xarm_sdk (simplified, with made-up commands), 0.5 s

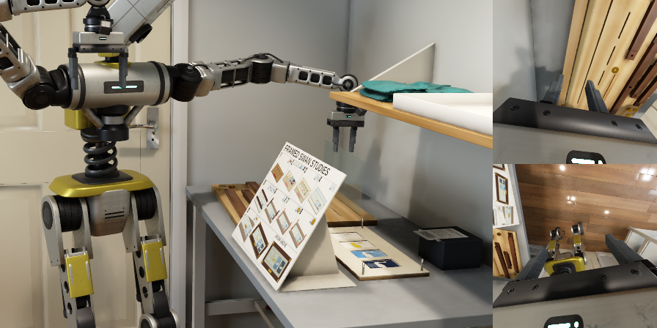R 303 -157 435, 0 0 -100, 0 -100 0, 110. L 212 726 190, -1 -2 -100, -40 -92 2, 42. Base. Camera 1904 -862 600, -80 57 -20, 58 82 3
right.set_servo_cartesian([303.4, -156.9, 434.8, -180.0, 0.0, 0.0])
right.set_gripper_position(850)
left.set_servo_cartesian([211.6, 726.2, 190.3, 178.6, 0.0, -23.4])
left.set_gripper_position(326)
base.move(0.0, 0.0, 0.0)

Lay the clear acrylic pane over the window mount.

right.set_servo_cartesian([303.3, -157.0, 434.8, -180.0, 0.0, 0.0])
left.set_servo_cartesian([211.1, 725.4, 154.2, 178.6, -0.1, -23.4])
